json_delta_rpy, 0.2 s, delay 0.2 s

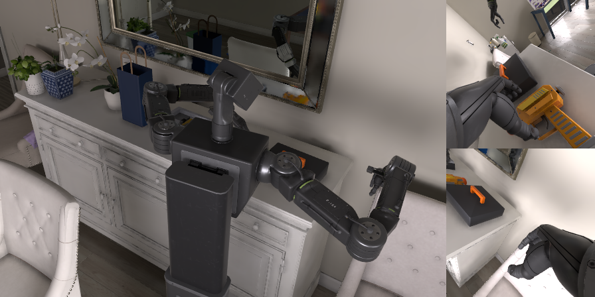R 305 -480 1151, -2 20 -98, 100 10 0, 22, tips 13 15 105, 13 63 106, 5 36 62, -8 34 55, -18 33 50. L 504 119 1074, 0 0 -100, 12 99 0, 73, tips 13 3 104, 18 -82 105, 3 -82 105, -10 -83 102, -24 -83 88. Base. Camera -942 -414 2078, 76 31 -57, 40 -92 4

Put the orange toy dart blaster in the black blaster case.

{"right": {"position": {"x": 0.2, "y": 0.7, "z": 0.2}}, "left": {"position": {"x": 0.2, "y": 0.6, "z": -0.2}}, "base": {"forward": -1.0, "left": -3.0, "turn_left": -0.6}}
